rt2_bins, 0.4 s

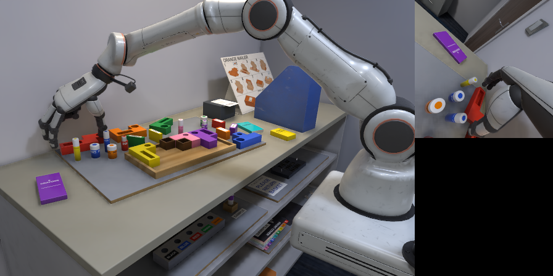R 833 248 808, 28 -12 -95, 37 93 0, 116, tips 21 -2 177, 34 135 178, 9 136 178, -14 57 93, -31 56 84. Base. Camera 13 748 1158, 53 -76 -36, -81 -58 3

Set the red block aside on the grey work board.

0 127 128 118 128 128 126 38 128 128 128 128 128 128 128 128 128 128 128 128 128 128 128 128 128 128
